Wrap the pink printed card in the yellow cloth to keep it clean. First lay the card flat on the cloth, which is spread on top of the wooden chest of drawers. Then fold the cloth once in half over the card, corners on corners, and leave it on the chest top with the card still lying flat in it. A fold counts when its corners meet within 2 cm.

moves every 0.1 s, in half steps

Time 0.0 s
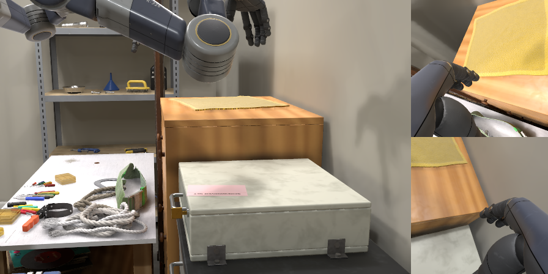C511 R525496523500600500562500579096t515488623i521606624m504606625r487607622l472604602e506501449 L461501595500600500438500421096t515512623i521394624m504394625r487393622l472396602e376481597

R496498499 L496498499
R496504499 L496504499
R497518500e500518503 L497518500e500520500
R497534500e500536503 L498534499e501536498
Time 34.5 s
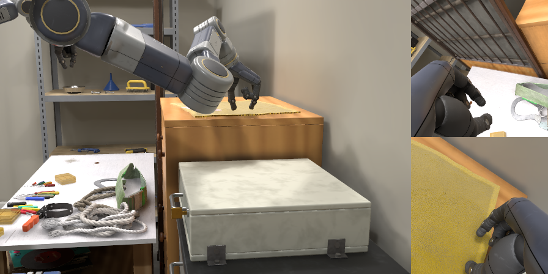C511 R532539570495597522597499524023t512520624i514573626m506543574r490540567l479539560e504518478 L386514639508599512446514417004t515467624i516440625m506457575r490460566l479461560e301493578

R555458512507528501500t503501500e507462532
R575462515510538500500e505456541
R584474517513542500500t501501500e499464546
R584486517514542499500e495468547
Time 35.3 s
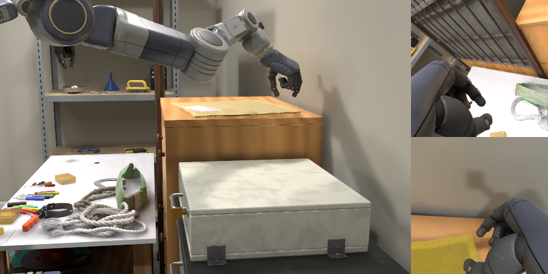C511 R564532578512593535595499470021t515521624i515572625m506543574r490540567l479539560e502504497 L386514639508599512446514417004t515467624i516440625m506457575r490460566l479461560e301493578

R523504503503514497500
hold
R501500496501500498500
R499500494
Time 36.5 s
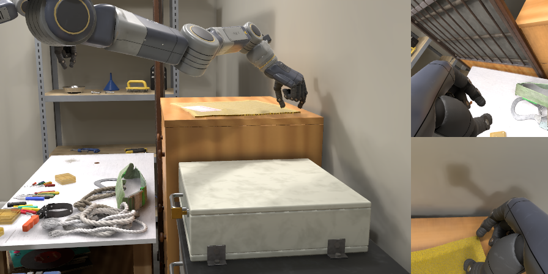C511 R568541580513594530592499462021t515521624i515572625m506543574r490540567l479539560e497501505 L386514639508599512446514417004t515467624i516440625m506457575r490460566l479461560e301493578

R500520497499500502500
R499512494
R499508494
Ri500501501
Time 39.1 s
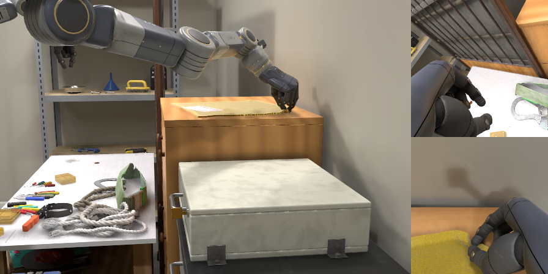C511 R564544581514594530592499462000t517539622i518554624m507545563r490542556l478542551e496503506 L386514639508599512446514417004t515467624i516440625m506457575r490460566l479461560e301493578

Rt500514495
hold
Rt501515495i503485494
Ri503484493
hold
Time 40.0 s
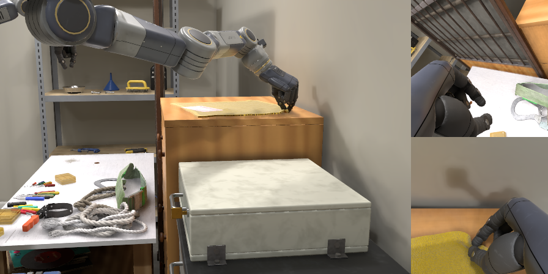C511 R564543582514595530592499462000t516539623i517554624m507545563r490542556l478542551e496503506 L386514639508599512446514417004t515467624i516440625m506457575r490460566l479461560e301493578

R492470494500496500500
R485456487495490496500i502482492
R476450483491484495500
R467448478488478493500
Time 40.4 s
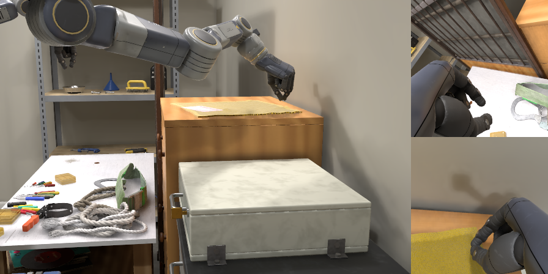C511 R560534580514595527595494471000t514542622i517551624m507545563r490542556l478542551e499503502 L386514639508599512446514417004t515467624i516440625m506457575r490460566l479461560e301493578

R470456480489480491500t501499503i499501502m499499511r500498510l501497509 L500498497
R483480489t501499502
R495496496t501501502i500499501
Rt502507498i502492497r500500502l500500501
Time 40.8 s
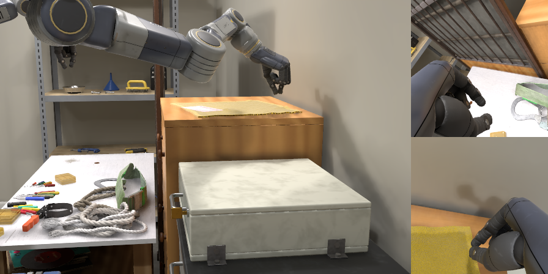C511 R557530578515596524597490477000t514540625i516553626m506544573r490540565l479539559e501505498 L386514639508599512446514417004t515467624i516440625m506457575r490460566l479461560e301493578

Rt502514495i502485494m500500498r500500498l500500498
R503500497t502509496i501492497m500500498r500500498
R505502497502502501500t501496499i499508501m501500500r501500500l501500500
R510506498503504503500t501484500i499516501m500500502r500500502l501500502
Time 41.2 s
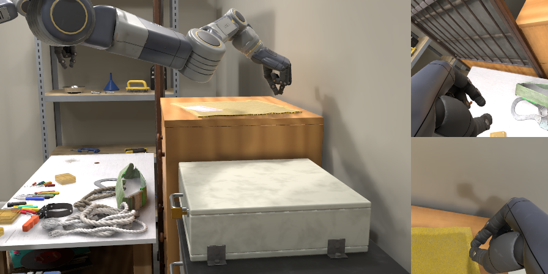C511 R558531578515596524597491476000t514538624i516553625m506544572r490540564l479539558e501504498 L386514639508599512446514417004t515467624i516440625m506457575r490460566l479461560e301493578

R514510499503506503500t501481500i498525501
R516512500503506503500i499517500l500500501
R517512498503506503500
R517510498504506501500
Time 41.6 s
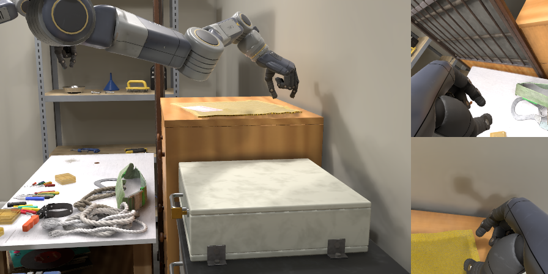C511 R561533578514596526596494472021t515521624i515572626m506544574r490540566l479539560e500504500 L386514639508599512446514417004t515467624i516440625m506457575r490460566l479461560e301493578

R517510498506508502500
R517512498505508504500
R514514499503506503500
R514514499504506501500
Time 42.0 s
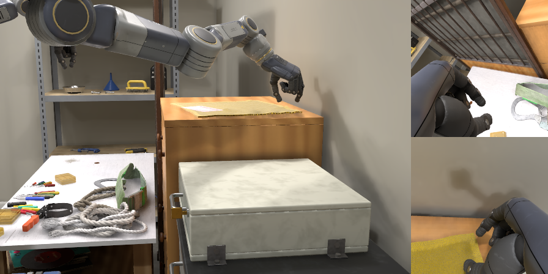C511 R565536579513595528594496467022t515521624i515573625m506544574r490540566l479539560e499502502 L386514639508599512446514417004t515467624i516440625m506457575r490460566l479461560e301493578

R514518499503506503500
R514520499503506503500
R514520499504506501500
R510520498t500501500
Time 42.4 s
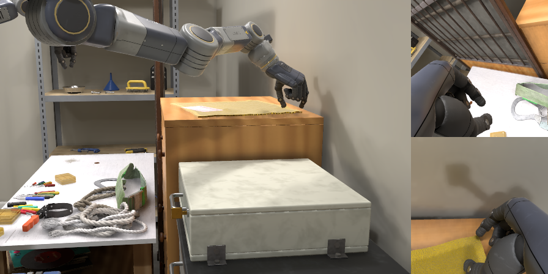C511 R569540579513595530593499463022t515521624i515573625m506544574r490540566l479539560e497501505 L386514639508599512446514417004t515467624i516440625m506457575r490460566l479461560e301493578

R505520497
R501516496
R500512497
R498508496
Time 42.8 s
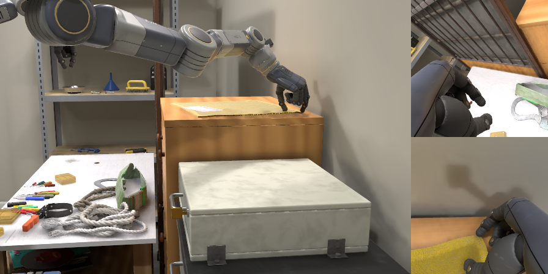C511 R569544580514594530593499462022t515521624i515572625m506544574r490540566l479539560e496502506 L386514639508599512446514417004t515467624i516440625m506457575r490460566l479461560e301493578

hold
hold
Rt500499501i499499500
R497508497
R496508499t499500501i499498500
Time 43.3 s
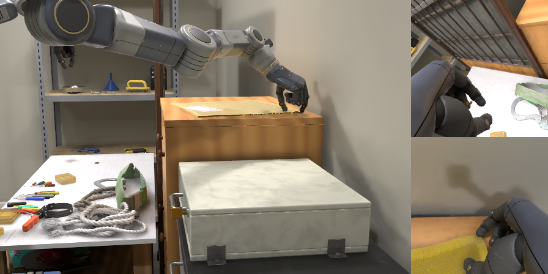C511 R569544580514594530593499462020t515523624i515572626m506544574r490540566l479539560e496502506 L386514639508599512446514417004t515467624i516440625m506457575r490460566l479461560e301493578

R493508499t500505499i500494499
R490508500t501513497i502486497m500500498r500500497l500501498
R490508500t501520494i503479494m500500497l501500497
R493506499t501518495i502482495m500500497r500500497l501500497
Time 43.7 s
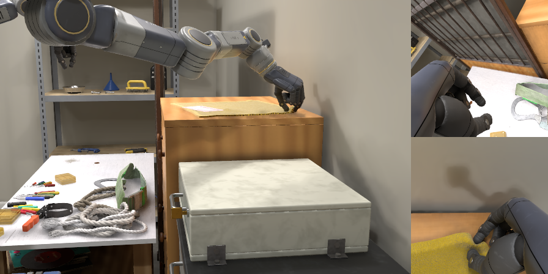C511 R567544580513594530593499462000t517537621i517556622m506544571r490540563l479539557e496503506 L386514639508599512446514417004t515467624i516440625m506457575r490460566l479461560e301493578

R494504498t500513496i501489496m500500497r500500497l501501497
R494504498i501491497m500500497l501500497
R494504498t501510497i502490497m500500497r500500497l500500498
R493506499t501511497i502489497m500500497r500501497l500500498
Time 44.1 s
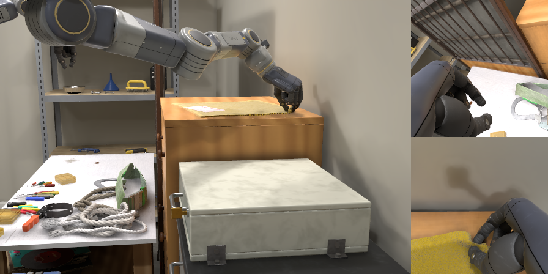C511 R567544581514594530593499462000t517539621i517556623m506544568r490540560l479539554e496503506 L386514639508599512446514417004t515467624i516440625m506457575r490460566l479461560e301493578

Rt501512496i502488496m500500497l500500498
R494508501t501512496i502487495m500500497r500501497l500501498
Rt501513496i502486495m500500497
R494508501500500503500m500501498r500501498l500501499
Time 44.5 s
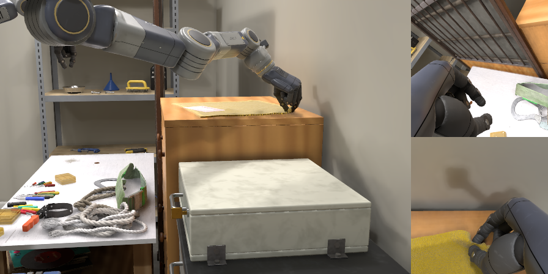C511 R566544581514594530593498462000t517540622i517556623m506544564r490541557l479540552e496503506 L386514639508599512446514417004t515467624i516440625m506457575r490460566l479461560e301493578

Ri502485494m500501498l500501499
Rt500514495i502484494r500501499
Rr500501499l500501499
hold
Rt501515494i503483493
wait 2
R497500497500500500500
R497498497
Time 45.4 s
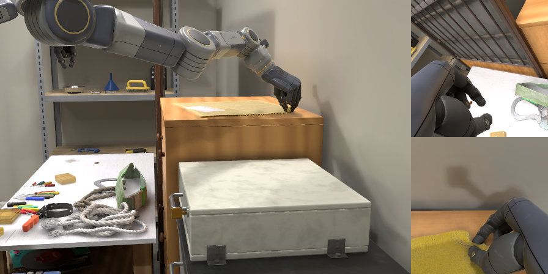C511 R566544581513594531593499462000t516540623i516556624m506545562r490543556l478542551e496503507 L386514639508599512446514417004t515467624i516440625m506457575r490460566l479461560e301493578

R497490497
R495478496t501516494
R491466492498496499500
R485458487494490498500
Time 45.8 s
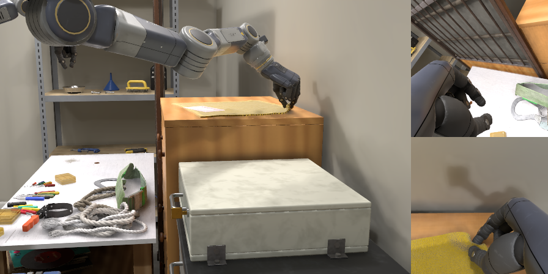C511 R565540581513594530593499463000t516540623i516556624m506545562r490543556l478542551e497503505 L386514639508599512446514417004t515467624i516440625m506457575r490460566l479461560e301493578

R476454483489484494500i503483493
R467452481489480491500
R462452477488478490500
R461452475488476490500
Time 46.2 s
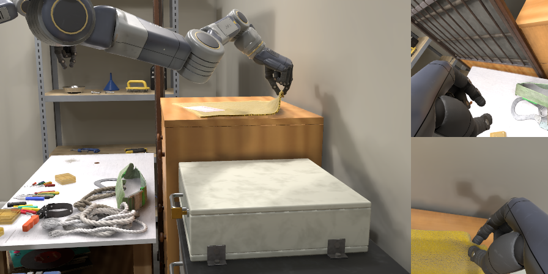C511 R560531578515596525596492475000t516539623i516556624m506545562r490543556l478542551e501505498 L386514639508599512446514417004t515467624i516440625m506457575r490460566l479461560e301493578

R457458477486474489500t501517493
R449464477486472486500e516506464
R439474476486468483500e516512456
R429482473485466480500e512520453
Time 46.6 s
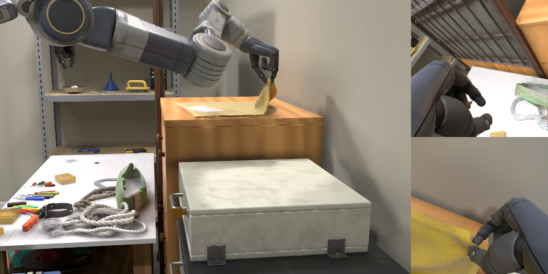C511 R547522572522596518597478500000t517540623i516556624m506545562r490543556l478542551e504508489 L386514639508599512446514417004t515467624i516440625m506457575r490460566l479461560e301493578

R423488471488464477500i503482492e510522454
R420490471491464477500e508522452
R420494471491464477500e506520455
R423498473493466476500e504518457
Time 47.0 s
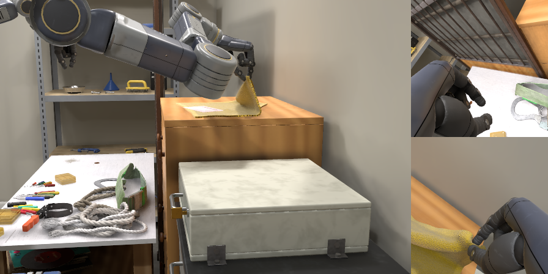C511 R531519566535592517588461528000t518540623i516556624m506545562r490543556l478542551e506512478 L386514639508599512446514417004t515467624i516440625m506457575r490460566l479461560e301493578

R434510477497472479500
R442522479497476482500
R450532479498478483500
R454538480500480487500
